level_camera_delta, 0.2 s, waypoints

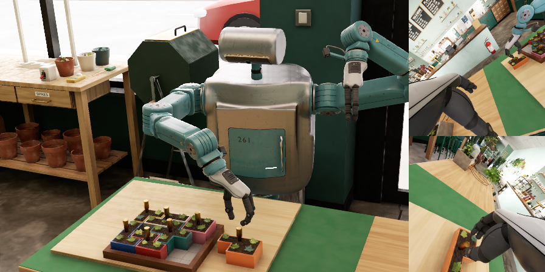R 50 737 1287, 1 100 0, 75 0 -66, 29, tips 15 25 125, 24 68 126, 6 69 125. L 388 517 1485, 0 100 -1, 20 1 98, 96, tips 15 12 123, 21 -106 124, 4 -106 125. Base. Camera 861, -2 36 93, 100 6 0

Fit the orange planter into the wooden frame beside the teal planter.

R500511500500500500499t500500500m500500500 L500500500 B500500500
